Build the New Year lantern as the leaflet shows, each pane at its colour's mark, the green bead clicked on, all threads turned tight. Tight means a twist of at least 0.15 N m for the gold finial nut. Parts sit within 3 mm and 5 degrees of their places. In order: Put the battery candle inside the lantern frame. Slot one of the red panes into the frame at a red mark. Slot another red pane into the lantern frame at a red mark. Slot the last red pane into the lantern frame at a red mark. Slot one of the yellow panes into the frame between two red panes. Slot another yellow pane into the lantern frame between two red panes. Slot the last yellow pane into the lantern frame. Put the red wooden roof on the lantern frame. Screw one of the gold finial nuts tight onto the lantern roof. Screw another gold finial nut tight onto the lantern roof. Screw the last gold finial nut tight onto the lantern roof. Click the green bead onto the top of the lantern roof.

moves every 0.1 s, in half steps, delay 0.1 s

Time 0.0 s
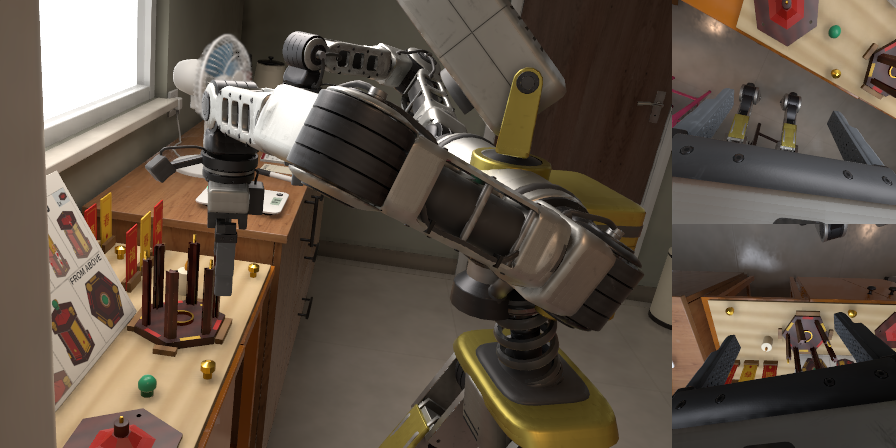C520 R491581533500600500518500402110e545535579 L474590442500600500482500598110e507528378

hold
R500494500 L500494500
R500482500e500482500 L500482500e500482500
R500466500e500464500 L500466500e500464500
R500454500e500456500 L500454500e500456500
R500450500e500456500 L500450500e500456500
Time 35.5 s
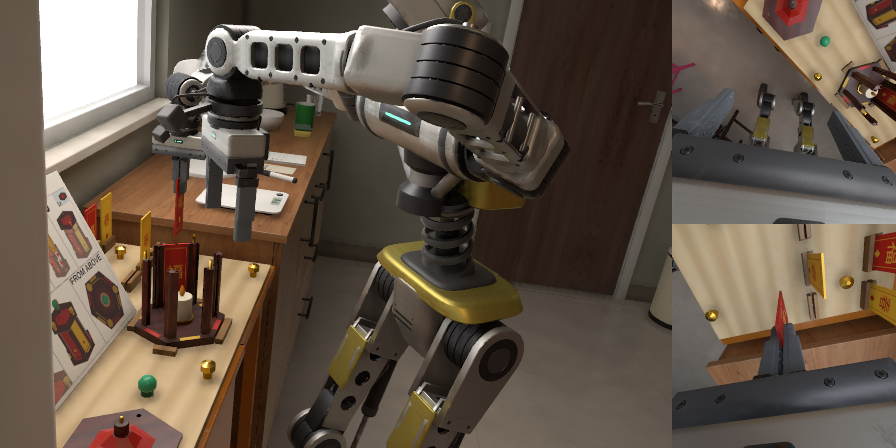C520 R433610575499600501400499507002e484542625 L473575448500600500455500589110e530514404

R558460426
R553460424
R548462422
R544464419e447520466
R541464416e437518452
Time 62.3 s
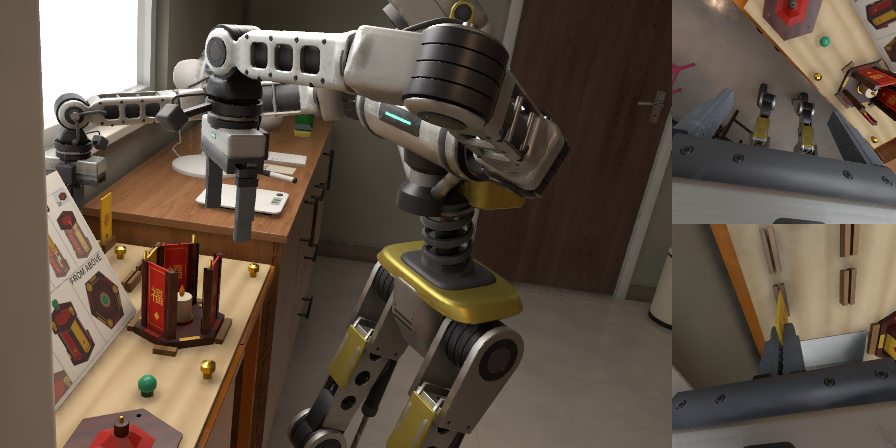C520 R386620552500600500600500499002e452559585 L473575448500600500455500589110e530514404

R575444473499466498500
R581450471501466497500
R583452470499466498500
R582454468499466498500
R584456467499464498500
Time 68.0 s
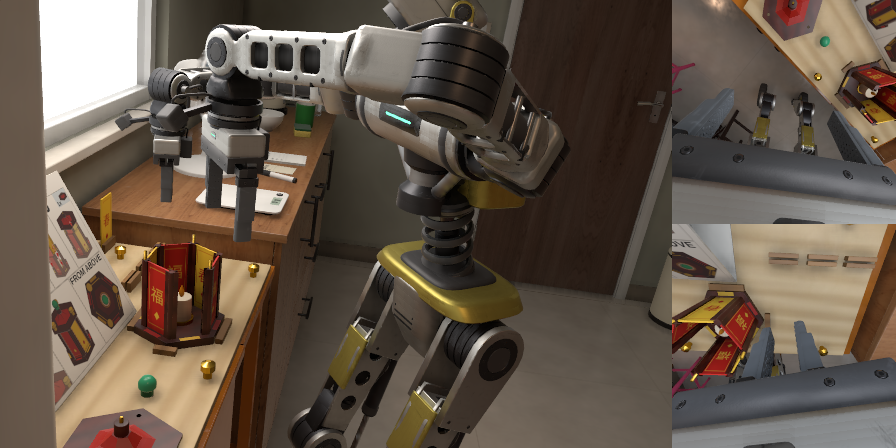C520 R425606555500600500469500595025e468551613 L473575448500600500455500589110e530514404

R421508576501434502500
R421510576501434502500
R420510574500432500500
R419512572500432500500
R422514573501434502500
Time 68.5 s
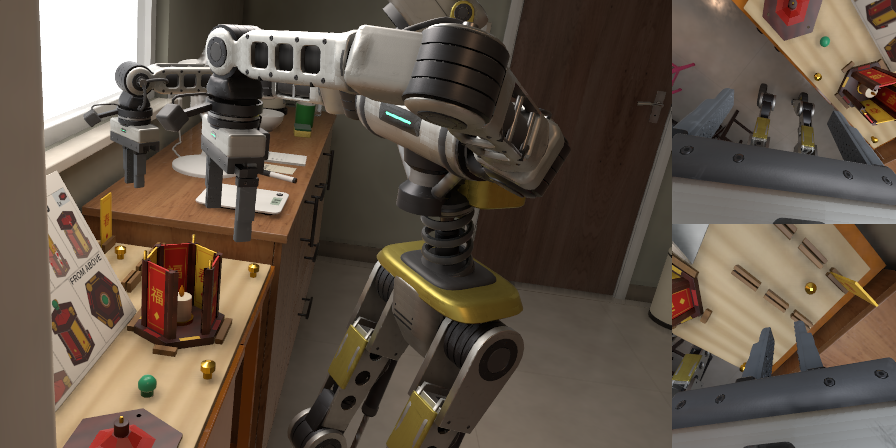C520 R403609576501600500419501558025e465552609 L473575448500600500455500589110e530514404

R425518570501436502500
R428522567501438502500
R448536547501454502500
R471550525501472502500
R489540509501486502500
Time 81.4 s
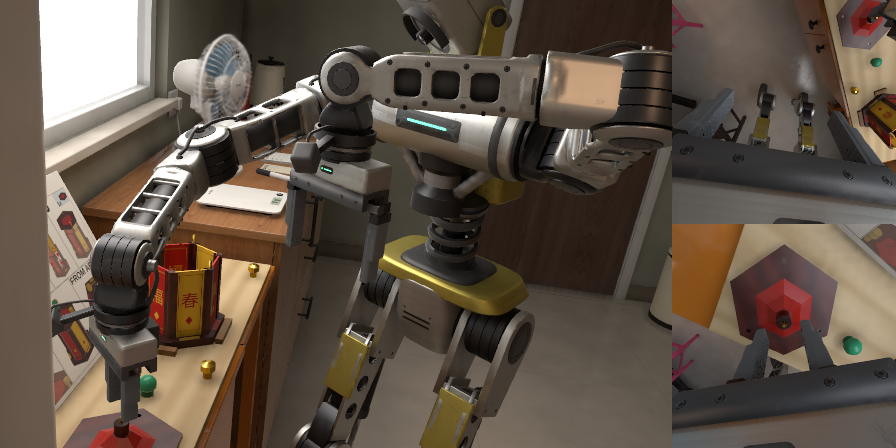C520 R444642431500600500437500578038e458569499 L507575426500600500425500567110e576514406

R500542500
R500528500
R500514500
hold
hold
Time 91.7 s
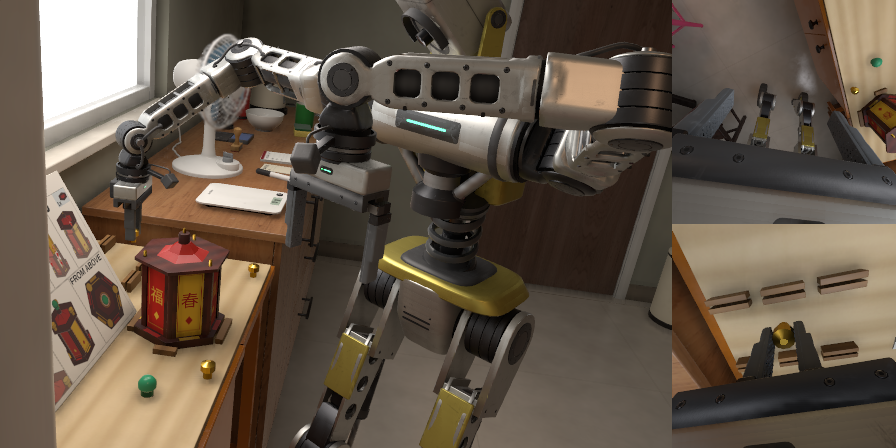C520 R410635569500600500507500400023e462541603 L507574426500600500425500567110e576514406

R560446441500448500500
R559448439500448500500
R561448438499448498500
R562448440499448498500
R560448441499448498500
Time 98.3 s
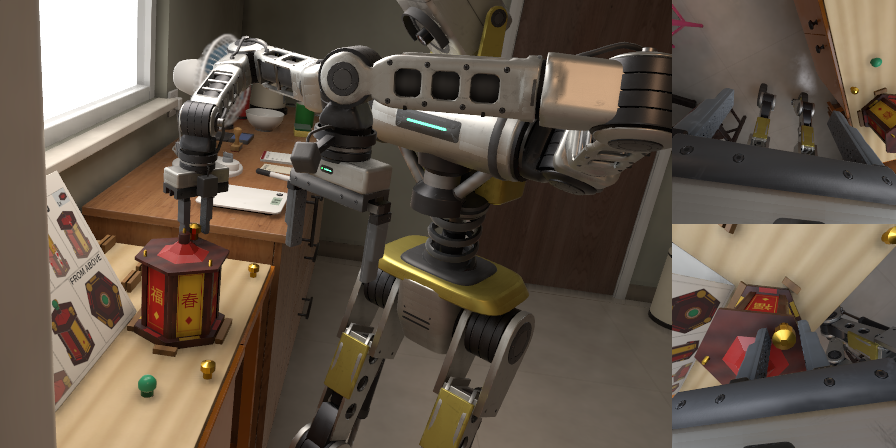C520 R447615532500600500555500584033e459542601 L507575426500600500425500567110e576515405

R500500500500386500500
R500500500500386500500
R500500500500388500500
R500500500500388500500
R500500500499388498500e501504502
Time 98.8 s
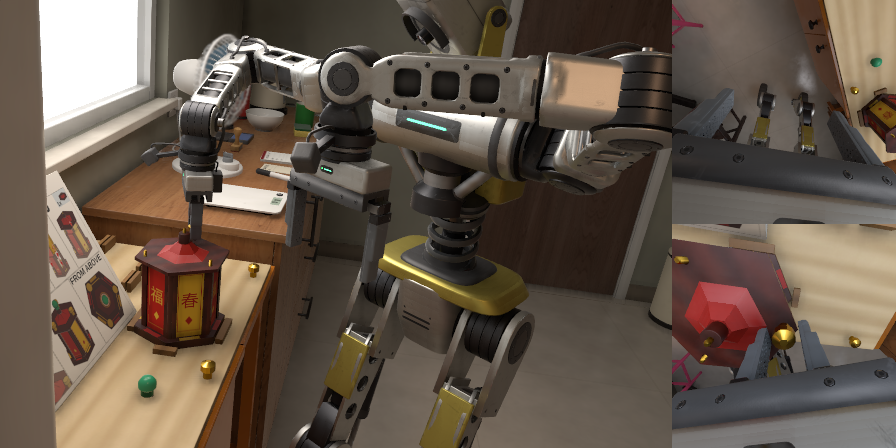C520 R447615532500600500453500588033e459541600 L507575426500600500425500567110e576515405

R500500500499388498500
R498500501500388500500
R500500500500388500500
R500500500498388501500
R500500500498386501500
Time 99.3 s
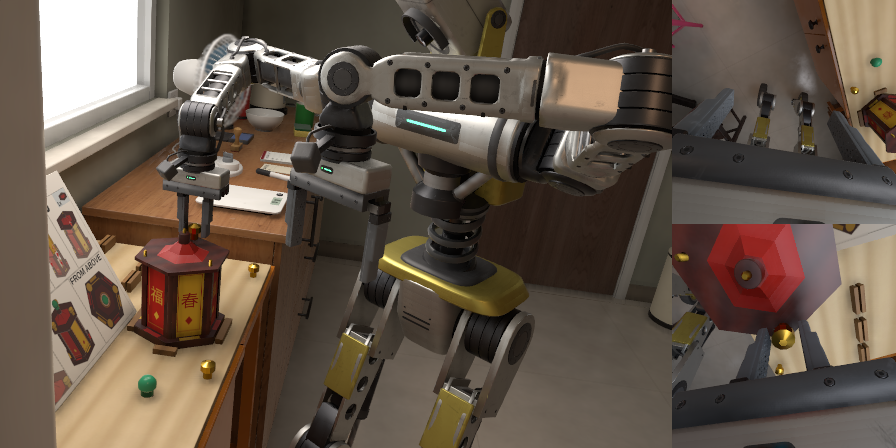C520 R447615532500600500400500501033e459541600 L507575426500600500425500567110e576515405

R500500500500386500500
R500500500500388500500e498504501
R500500500500388500500
R500500500500388500500
R501500502500388500500
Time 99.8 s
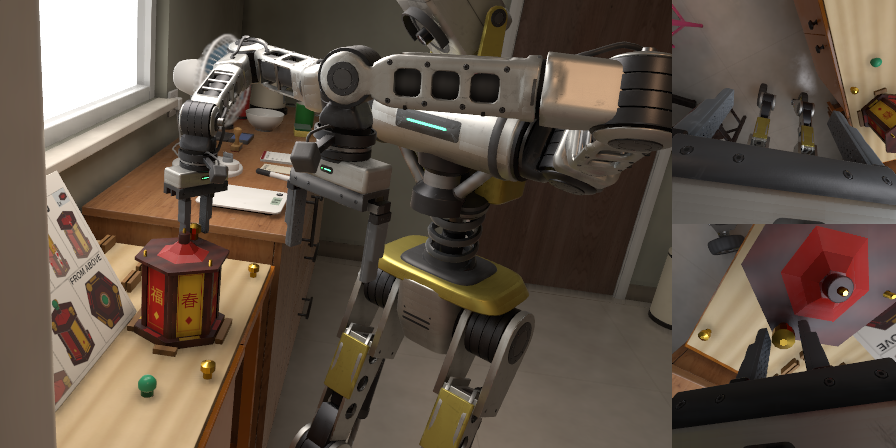C520 R447615532500600500452500413033e459541600 L507575426500600500425500567110e576515405

R500500500500396500467
R500500500500436500500
R500500500500478500500
R500500500500496500500
R500500500500508500500
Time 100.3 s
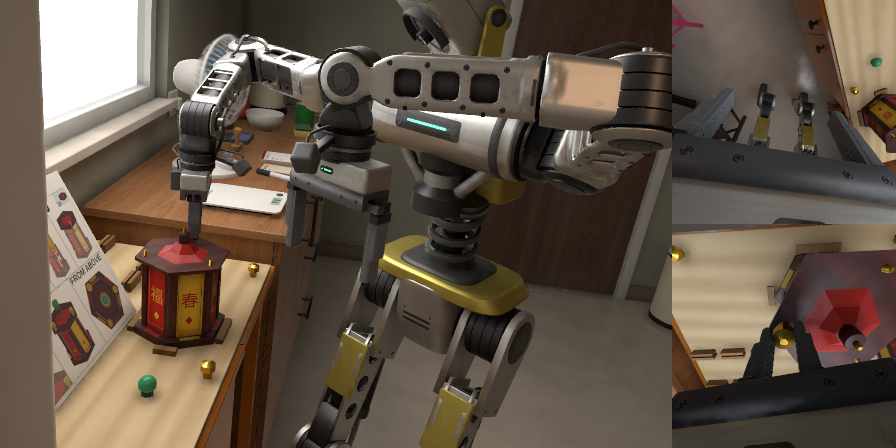C520 R447615532500600500510500401023e459541600 L507575426500600500425500567110e576515405

R500500500500548500500
R500502500500590500500e499508503
R500502500500608500500
R500502500500612500500
R500502500500612500500
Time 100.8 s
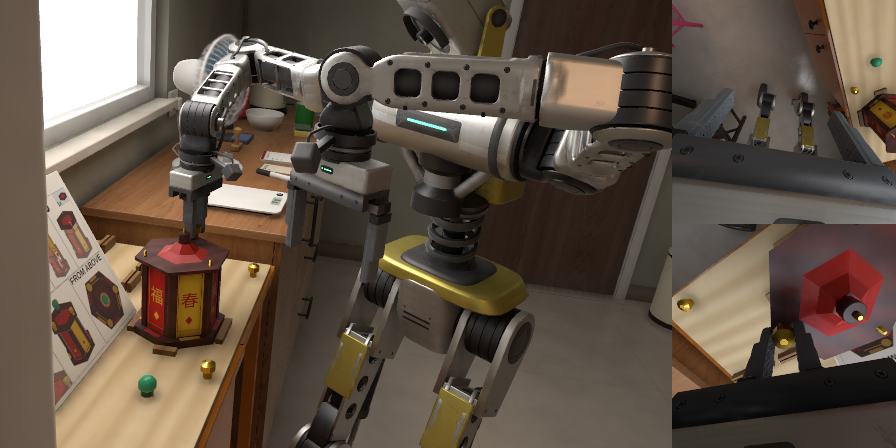C520 R447615532500600500446500416023e460542601 L507575426500600500425500567110e576515405

R500502500500612500500
R500502500500614500500
R500502500500614500500
R500502500500612500500
R500502500500612500500
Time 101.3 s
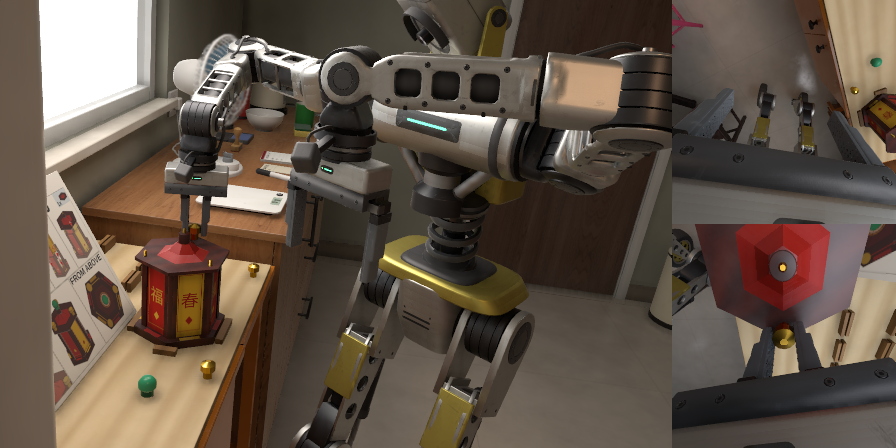C520 R447615532500600500400500507023e459541600 L507575426500600500425500567110e576515405

R500502500500612500500e498506501
R500502500500612500500
R500502500500612500500
R498502501500614500500
R498502501500614500500
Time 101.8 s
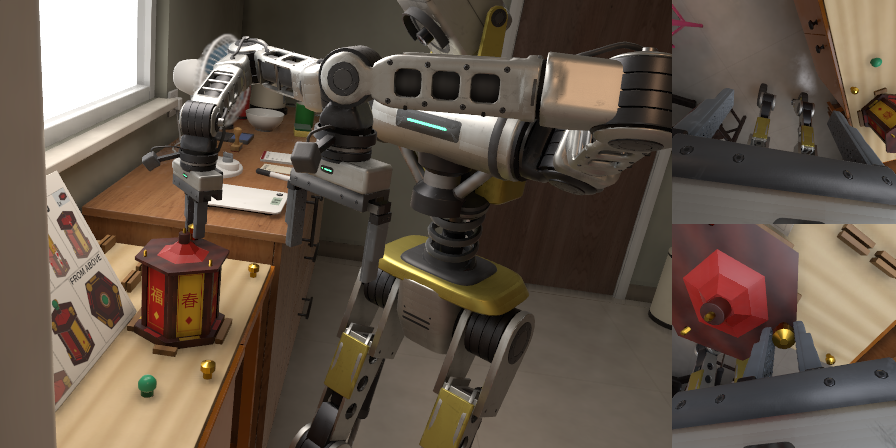C520 R447615532500600500458500591023e460542601 L507575426500600500425500567110e576515405

R498502501500612500500
R498502501500612500500
R498502501500612500500e499506503
R498502501500612500500
R498502501500614500500
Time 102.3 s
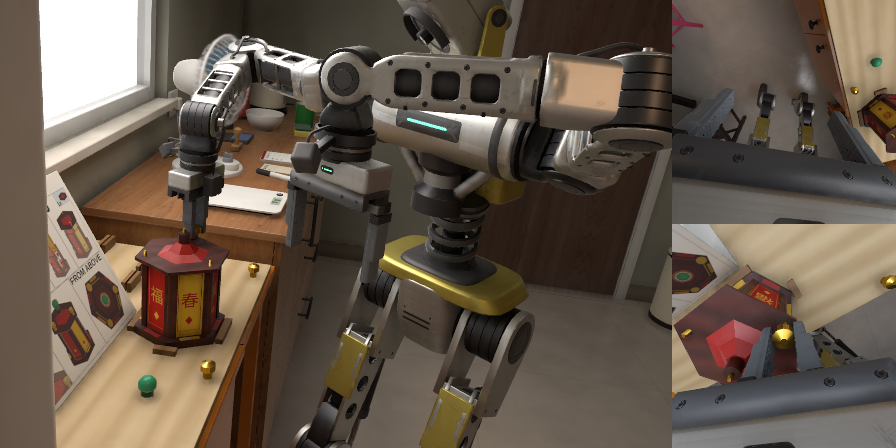C520 R447615532500600500559500580023e460542601 L507575426500600500425500567110e576515405

R500502500500614500500
R500502500500604500500
R500502500500564500500
R500502500500524500500
hold
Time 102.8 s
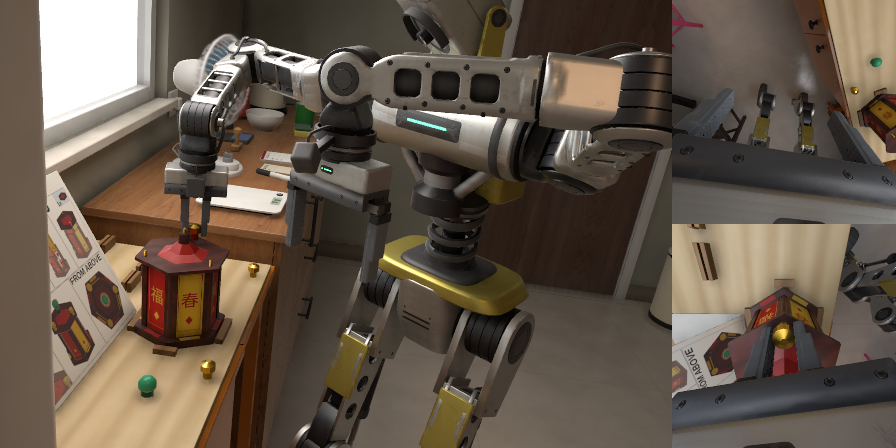C520 R447615532500600500599500511023e459542601 L507575426500600500425500567110e576515405

hold
R500502500500498500510
hold
hold
hold
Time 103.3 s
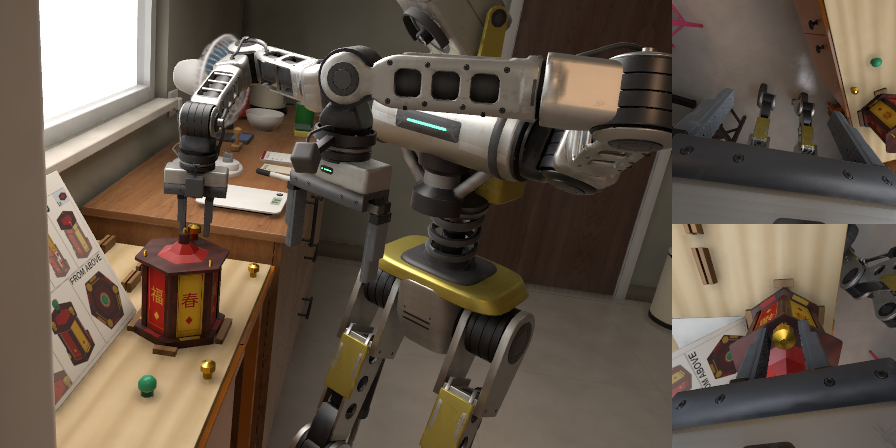C520 R447616532500600500600500510033e459542600 L507575426500600500425500567110e576515405

R500500500500492500500
R500500500500452500500
R500500500500410500500
R500500500500392500500e499504503
R500500500500388500500
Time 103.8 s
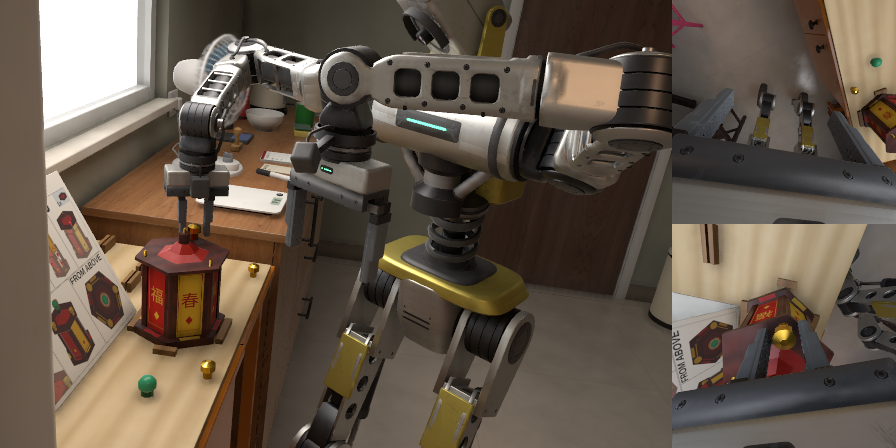C520 R447616532500600500585500553033e459542600 L507575426500600500425500567110e576515405

R500500500500386500500
R500500500500388500500
R500500500500388500500
R501500502500388500500
R500500500500388500500
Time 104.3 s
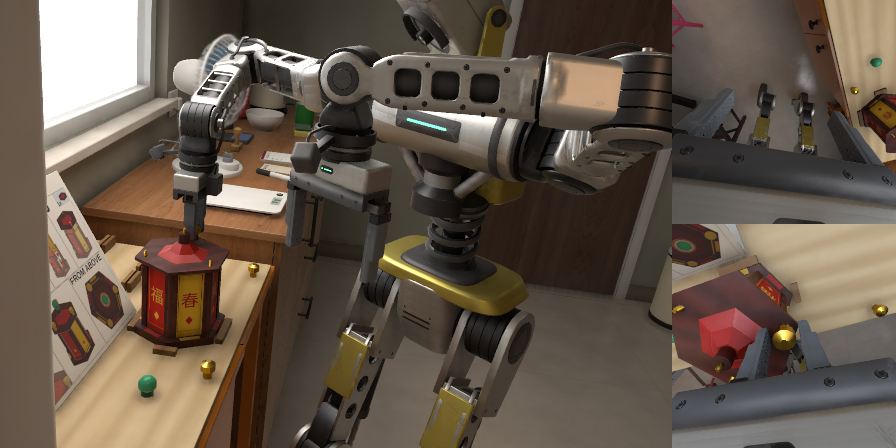C520 R447616532500600500494500600033e459541600 L507575426500600500425500567110e576515405

R500500500500388500500e499504503
R500500500500386500500
R500500500499386498500
R500500500499388498500
R500500500500388500500
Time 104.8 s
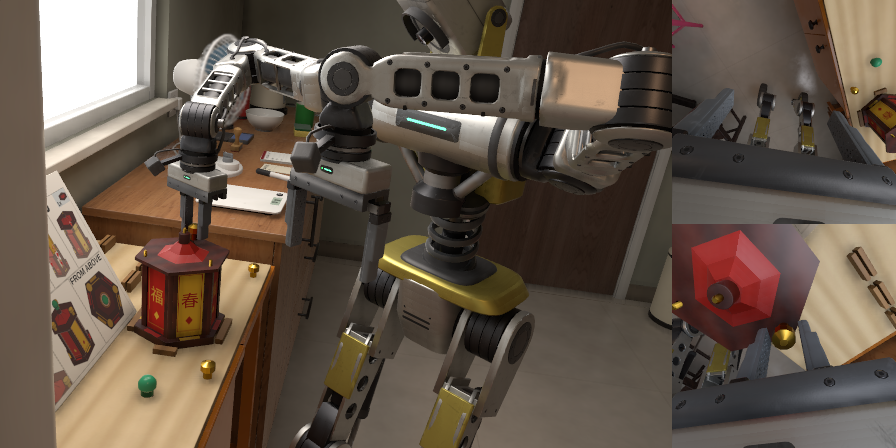C520 R447616532500600500409500542033e459542600 L507575426500600500425500567110e576515405

R500500500500388500500
R500500500500388500500
R500500500498388501500e502506504
R500500500500388500500
R500498500500388500500
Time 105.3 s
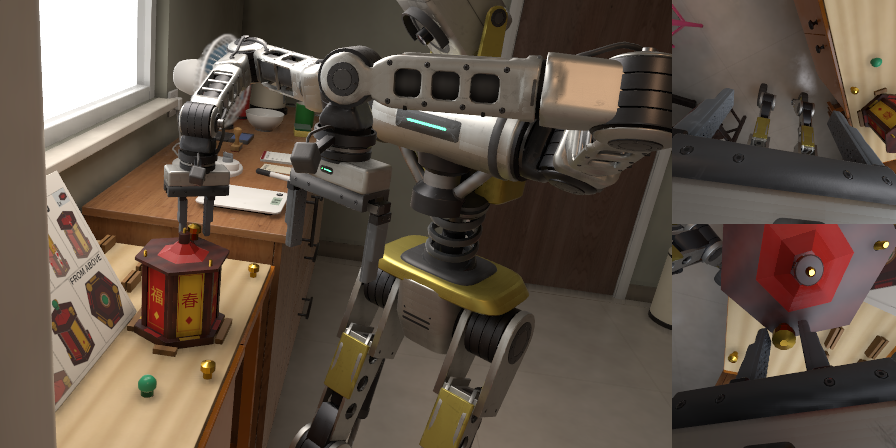C520 R447616532500600500419500441033e459542601 L507575426500600500425500567110e576515405

R500500500499388498500
R500500500499388498500
R498500501500394500467
R500500500500434500500
R500500500500478500500
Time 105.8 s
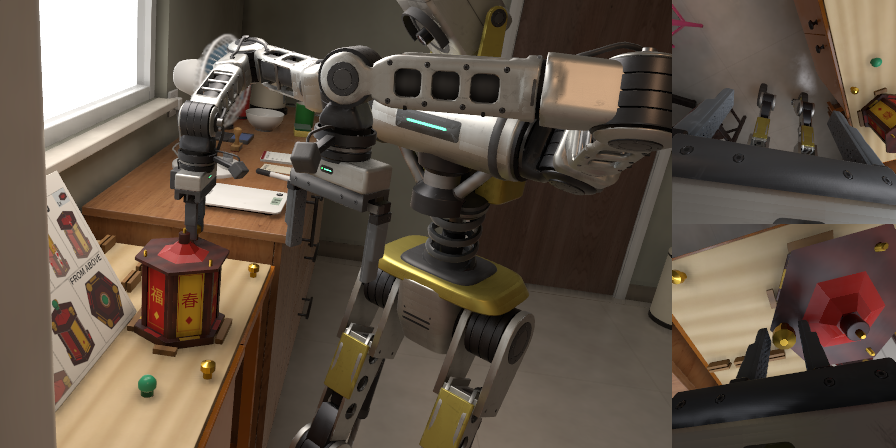C520 R447616532500600500506500400023e459541600 L507575426500600500425500567110e576515405

R500500500
R500500500500508500500
R500500500500548500500
R500500500500590500500
R500500500500608500500
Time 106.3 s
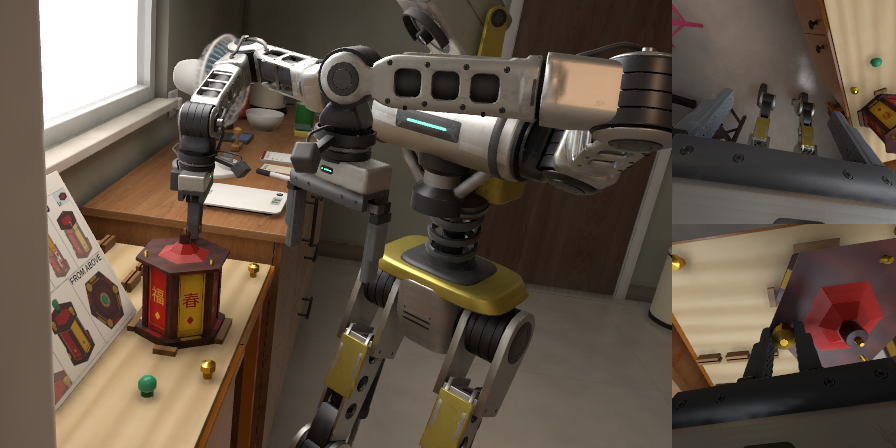C520 R447616532500600500485500401023e459541600 L507575426500600500425500567110e576515405

R500500500501612502500e499506503
R500500500501612502500
R500500500500612500500
R500500500500614500500
R500500500500614500500
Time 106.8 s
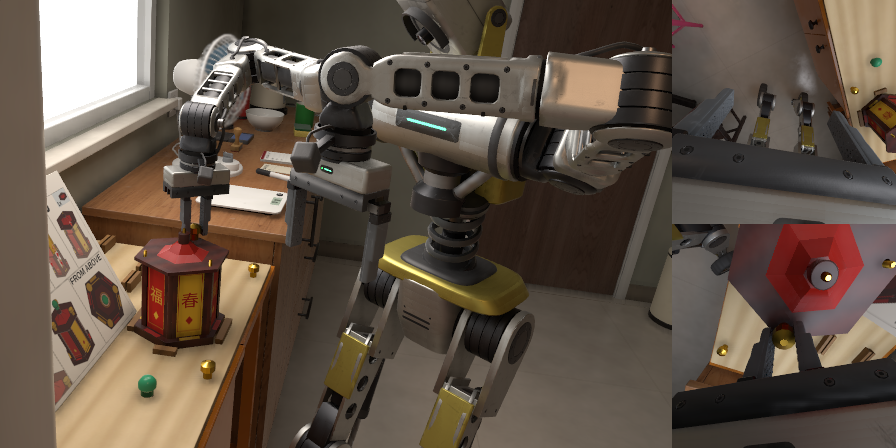C520 R447616532500600500406500465023e459541600 L507575426500600500425500567110e576515405

R500500500500612500500
R500500500500612500500
R500500500500612500500
R500500500500612500500e499508503
R498500501500612500500
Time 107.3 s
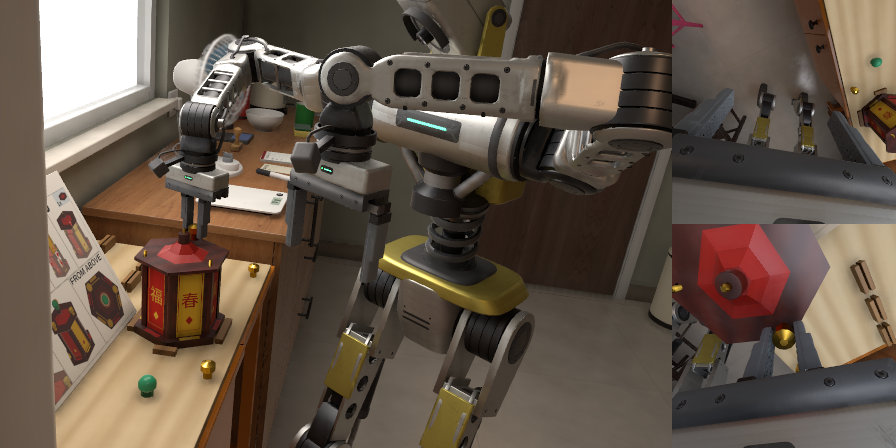C520 R447616532500600500424500565023e460542601 L507575426500600500425500567110e576515405

R498500501500614500500
R500502500502614499500
R500502500502612499500
R500502500500612500500
R500502500500612500500
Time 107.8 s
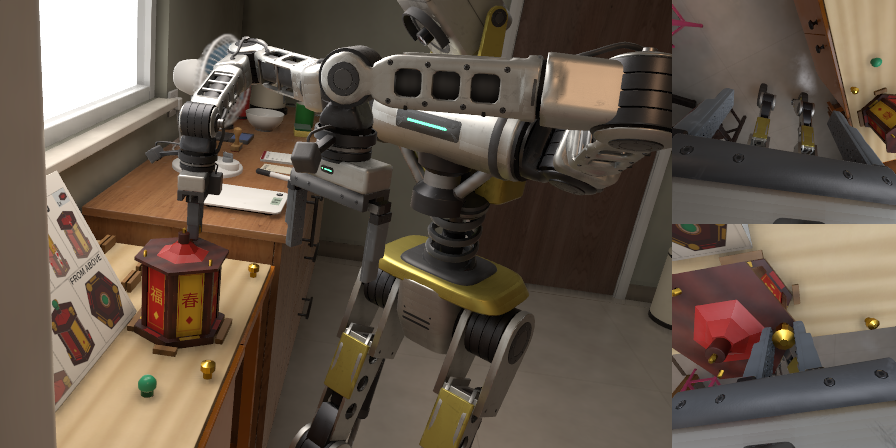C520 R447616532500600500521500598023e460542601 L507575426500600500425500567110e576515405

R500502500502612499500
R500502500502614499500
R500502500500614500500e498506501
R500502500500604500500
R500502500500564500500
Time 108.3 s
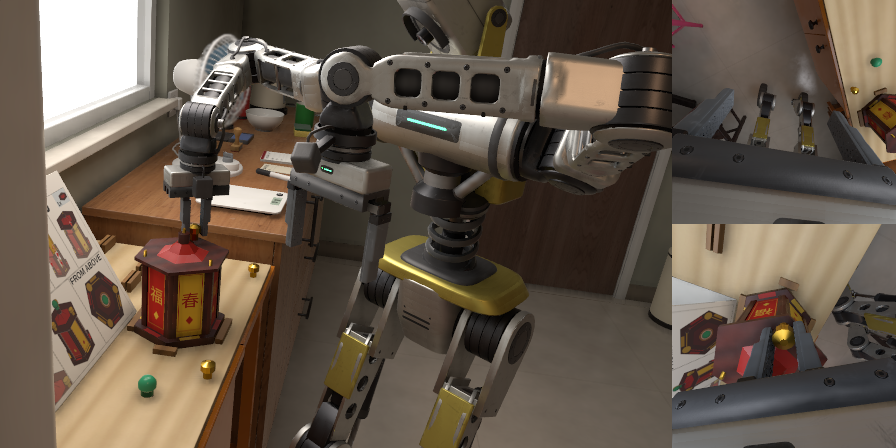C520 R447616532500600500596500529023e460542601 L507575426500600500425500567110e576515405

R500502500500522500500
hold
hold
hold
R500502500500500500510
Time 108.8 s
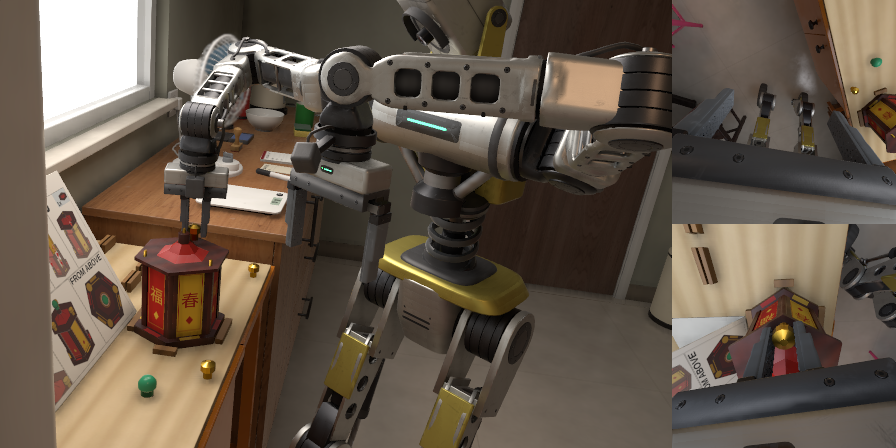C520 R447616532500600500599500510023e460542601 L507575426500600500425500567110e576515405

hold
hold
hold
R500500500500474500500
R500500500500428500500
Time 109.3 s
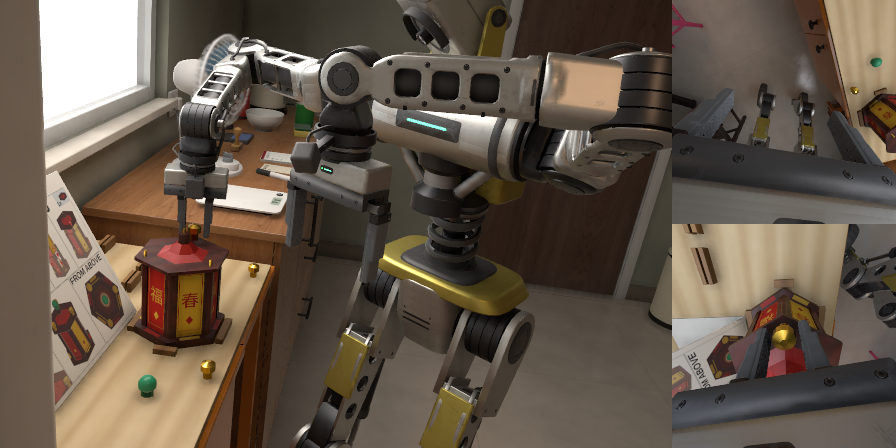C520 R447616532500600500598500518033e460542601 L507575426500600500425500567110e576515405

R500500500500398500500
R500498500500390500500
R500498500500388500500
R500500500500386500500e498504501
R500500500500386500500
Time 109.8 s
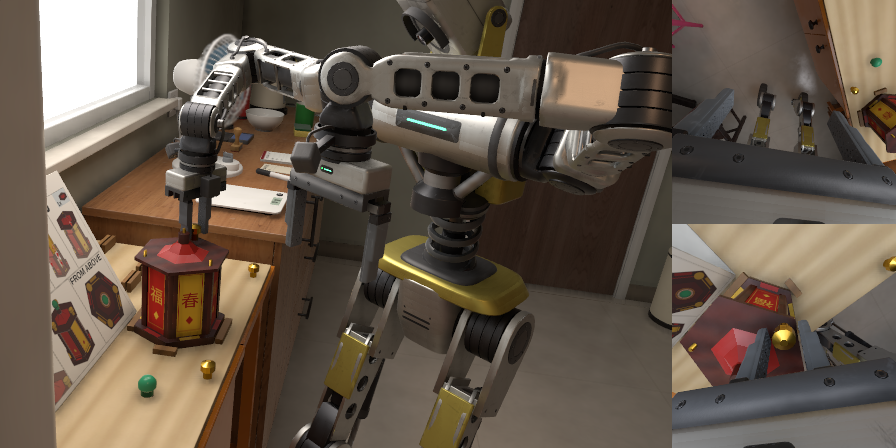C520 R447616532500600500536500593033e459542601 L507575426500600500425500567110e576515405

R500500500500388500500
R500500500500388500500
R500500500500388500500
R500500500500388500500
R499500498500388500500
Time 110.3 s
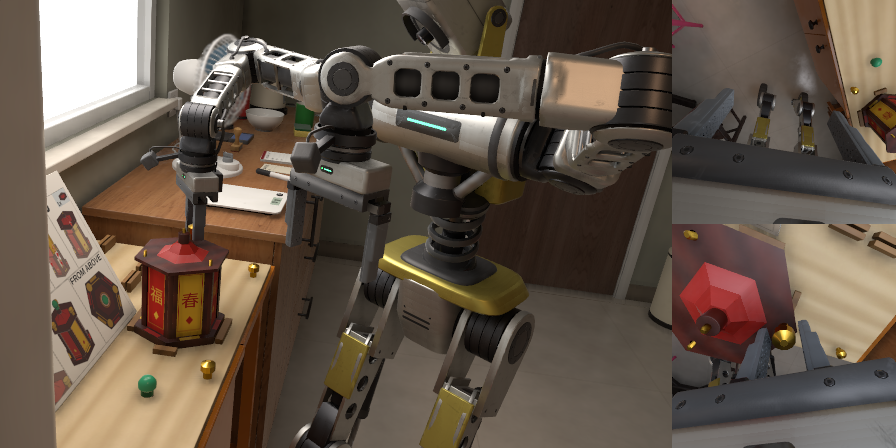C520 R447616532500600500435500576033e459541600 L507575426500600500425500567110e576515405

R500500500500388500500e499506503
R500500500500388500500
R500500500499388498500
R500500500499386498500
R500500500500386500500
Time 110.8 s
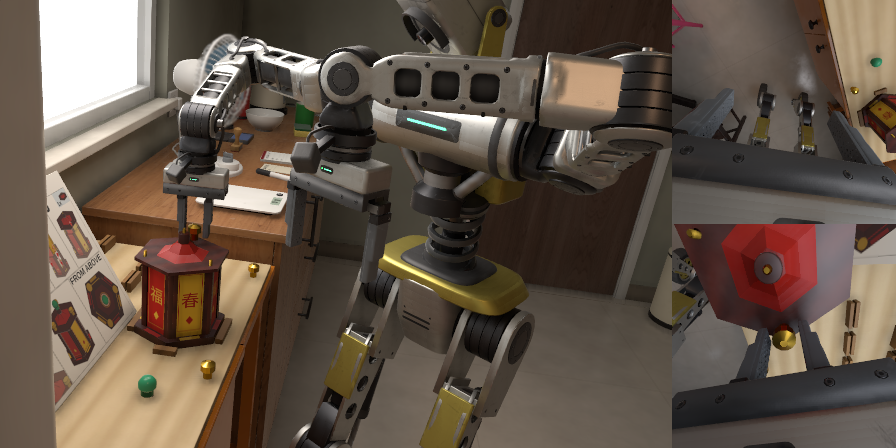C520 R447616532500600500402500479033e459542600 L507575426500600500425500567110e576515405

R500500500500388500500
R500500500500388500500
R500500500498388501500
R500500500500388500500e502502504
R500500500500388500500
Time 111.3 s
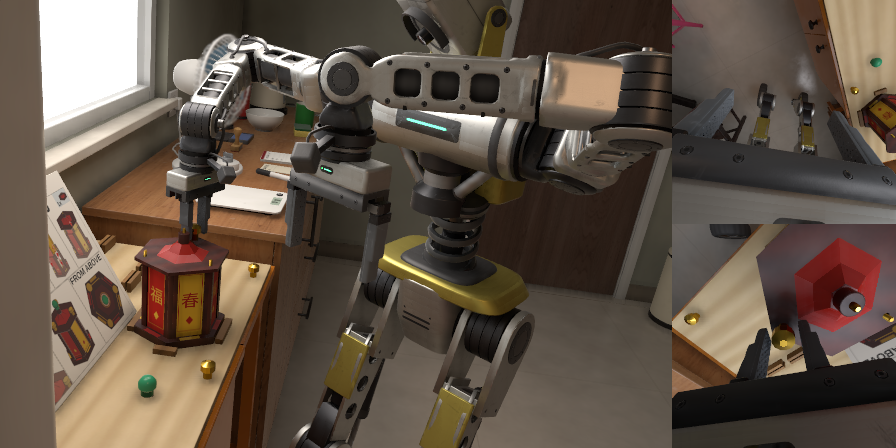C520 R447616532500600500471500404033e459541600 L507575426500600500425500567110e576515405

R500500500499412498467
R500500500500458500500
hold
R500500500500500500500
R500500500500526500500
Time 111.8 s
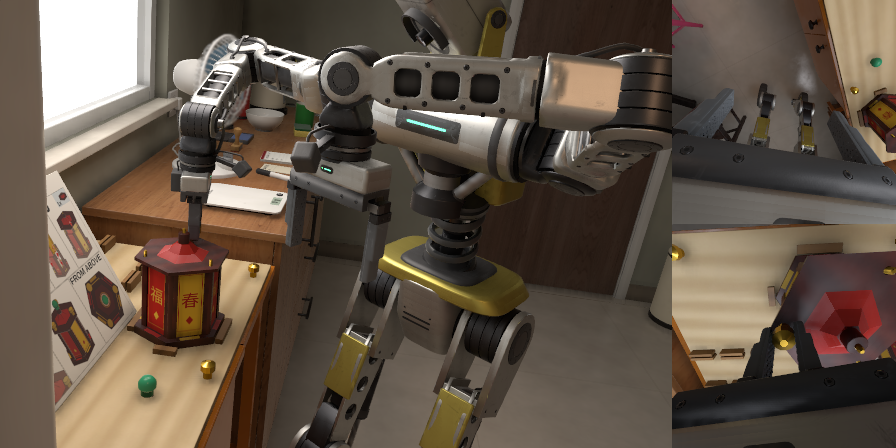C520 R447616532500600500511500401023e459541600 L507575426500600500425500567110e576515405

R500500500500572500500
R500500500500602500500
R500500500500610500500
R500500500500612500500
R500500500500614500500e501508502
